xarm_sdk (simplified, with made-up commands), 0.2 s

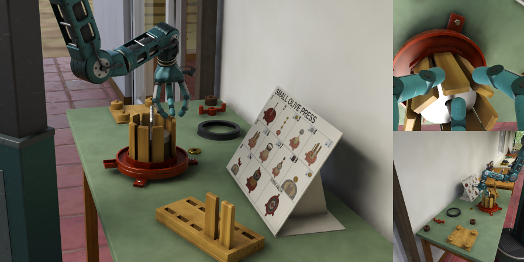R 446 -113 168, -15 -24 -96, -78 -56 27, 37, tips 0 -26 153, 23 14 152, -23 13 152. Base. Camera -956 -986 723, 82 46 -35, 50 -87 3
arm.set_servo_cartesian([446.4, -112.6, 168.3, 164.4, -5.8, -52.8])
arm.set_gripper_position(213)
arm.move_thumb(0.0, -26.4, 152.6)
arm.move_index(23.4, 13.5, 152.5)
arm.move_middle(-23.3, 13.4, 152.4)
base.move(0.0, 0.0, 0.0)

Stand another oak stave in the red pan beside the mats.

arm.set_servo_cartesian([444.1, -116.7, 182.7, 166.9, -5.7, -59.5])
arm.set_gripper_position(210)
arm.move_thumb(0.0, -26.7, 152.9)
arm.move_index(22.7, 13.3, 152.5)
arm.move_middle(-23.0, 13.7, 152.6)
base.move(0.1, 0.0, 0.0)
